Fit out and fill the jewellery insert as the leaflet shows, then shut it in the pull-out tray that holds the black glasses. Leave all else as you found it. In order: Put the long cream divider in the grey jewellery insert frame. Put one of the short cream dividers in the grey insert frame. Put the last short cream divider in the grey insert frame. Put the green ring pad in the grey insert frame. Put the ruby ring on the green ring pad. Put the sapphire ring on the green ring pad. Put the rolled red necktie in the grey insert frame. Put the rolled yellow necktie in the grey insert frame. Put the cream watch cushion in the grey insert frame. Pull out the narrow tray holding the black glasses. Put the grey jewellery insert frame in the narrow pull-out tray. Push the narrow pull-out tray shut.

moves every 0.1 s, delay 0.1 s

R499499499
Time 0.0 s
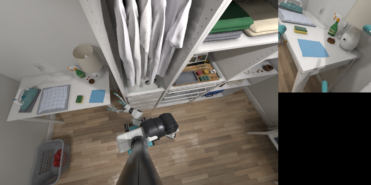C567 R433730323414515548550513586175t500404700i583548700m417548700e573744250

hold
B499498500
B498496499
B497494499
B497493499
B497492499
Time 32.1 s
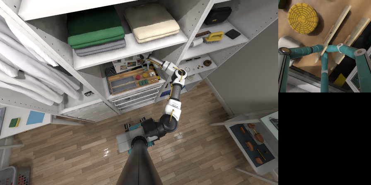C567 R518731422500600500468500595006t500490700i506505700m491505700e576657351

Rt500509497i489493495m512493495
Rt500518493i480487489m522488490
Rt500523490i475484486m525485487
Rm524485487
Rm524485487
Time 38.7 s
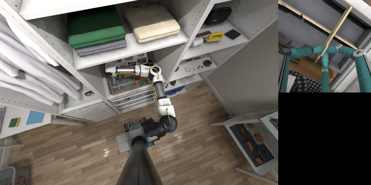C567 R438726377498600498406498466000t500492698i503504699m495504698e529656356

R499506500498500499500
R499506500
R500506499
R500506499
R499506499
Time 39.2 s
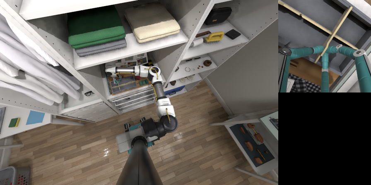C567 R438728377499600496406498466000t500492698i503504699m495504698e527658356

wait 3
Rt500518493i478485488m522487489
Rt500508497i490493495m510494496
Rt500499500i500500501m499500500
Ri501500500m499500500
Rt500499500i501501500m499501500
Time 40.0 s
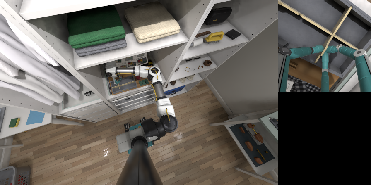C567 R438730377499600496406498466002t500491699i504505699m494505698e527659356

Rt500499499i502501499m499501499
Rt500497500i503501500m497501500
Rt500493501i509504500m494502501
Rt500494501i508503500m494502501
Rt500497501
Ri502500500m498501500
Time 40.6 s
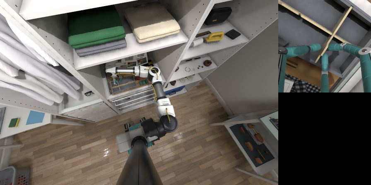C567 R438730377499600496406498466018t500483699i513509699m488507699e527659356

hold
R500498498
Rm499500501
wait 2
R499491499
R499484499
R500477499
R503477501500502500500
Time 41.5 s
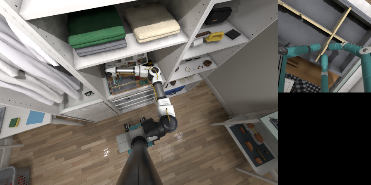C567 R438728377499600496406498466020t500484700i514508699m486508700e527658356

R516481510500510499500
R531488521500519499500e525491503
R544493531500527499500
R553497536500532499500
R556498539500535499500
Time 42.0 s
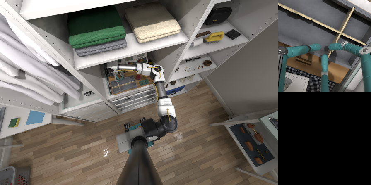C567 R445722383499600496402498481020t500484700i514508699m486508700e534654357

R558499540500536499500
R558499540501536499500
R558499540501536499500e536499498
R558499540501536499500e534497497
R558499540501536499500
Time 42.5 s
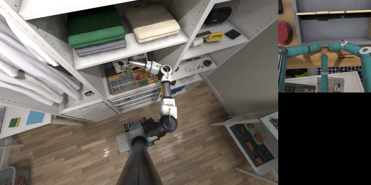C567 R467721399498600497404499529020t500484700i514508699m486508700e549654357

R558499540501536498500
R559499540501536498500
R558499540501536498500
R558499540501536499500
R558499540501536499500e514499496
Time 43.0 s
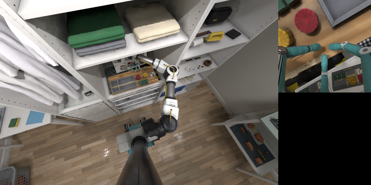C567 R490721415499600498429500570020t500484700i514508699m486508700e560653355

R557500539501535499500e507498499
R551503535501528499500
R542506528501519499500
R527506518501511499500
hold
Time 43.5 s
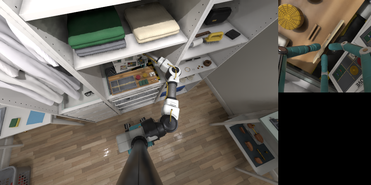C567 R511723431499600499464501593020t500484700i514508699m486508700e563654355

R505499502
hold
hold
hold
R499506498
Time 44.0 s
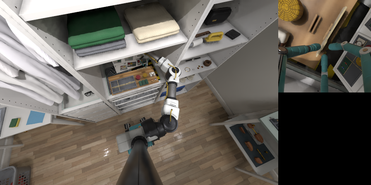C567 R514724433500600500469500595020t500484700i514508699m486508700e563655355

R498514498
R499518497
R499517498501499499500
R499511498
hold
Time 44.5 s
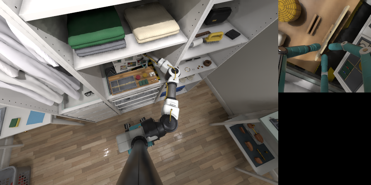C567 R514730433500600500468500595020t500484700i514508699m486508700e564657354

R499501498500500500500
Rt500503500i499499501m503498500
Rt500505500i497498501m505497500
Rt500505500i496498500m505497500
Rt500505500i495497500m506497500
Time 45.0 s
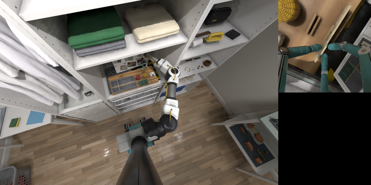C567 R514731433500600500468500595013t500487700i513507700m489506700e563658354

Rt500505500i495497500m505497500
Rt500506500i495497500m506497500
Rt500500499i495497499m500499499
Ri494496499
Rt500508497i494495497m508494496
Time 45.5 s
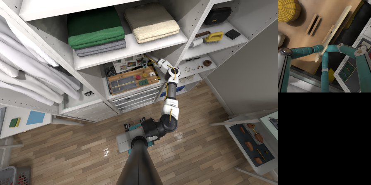C567 R514731433500600500468500595004t500490700i506505700m494505700e563658355

Rt500517495i485490493m519489492
Rt500524491i476485486m528484486
Rt500524490i473483484m527482485
Ri474484485m527483485
Ri475484486
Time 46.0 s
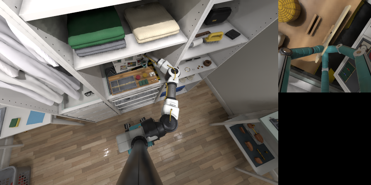C567 R514731433500600500468500595000t500492699i504504699m497504699e563658355

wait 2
R499492498
R499483498
R499466498
R497452496500498500500e497479501
R487454488500490500500e500479499
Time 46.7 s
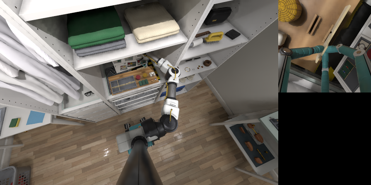C567 R514727433500600500468500595000t500493699i504504699m497504699e564656354

R476466478500481500500e500484500
R464481469499472501500
R457490463499467501500
R452495460499464501500
R451498458499463501500
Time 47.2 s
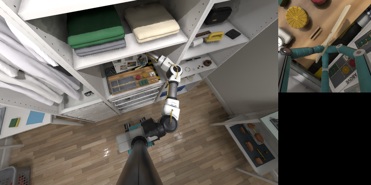C567 R505714426499600500446500584000t500493699i504504699m497504699e564650354

R451499458499462501500e489501503
R451499458499462501500e487500503
R451499458499462501500
R451498458499462501500
R450498458499462501500
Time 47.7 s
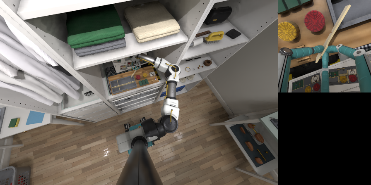C567 R488714411499600499414500551000t500493699i504504699m497504699e560650355

R451499458499462501500
R451499458498462501500
R451499458498462502500e473500503
R454500460499464502500
R458503464499468501500
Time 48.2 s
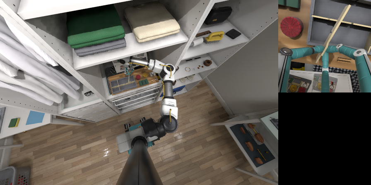C567 R467714394499600496400499497000t500493699i504504699m497504699e551651357

R467509471499477501500
R477514480499486501500
R488512489
hold
R498502497
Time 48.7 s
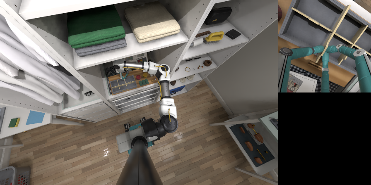C567 R456718383499600495406497467000t500493699i504504699m497504699e544653357

R499500498501500500500
hold
hold
R500501499501501499500
R500503499502502499500
